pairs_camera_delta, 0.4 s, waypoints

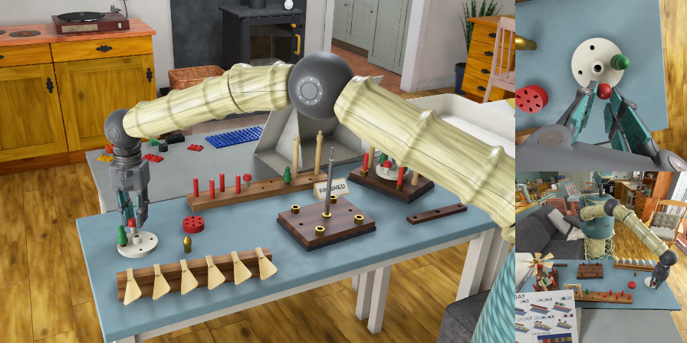R -300 109 1219, -1 89 45, -99 -7 12, 22. Base. Camera 705, 1 -89 -45

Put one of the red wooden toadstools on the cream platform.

position x=+0 y=+18 z=+9 grip=-22 | base forward=+0 left=+0 turn_left=+0.0
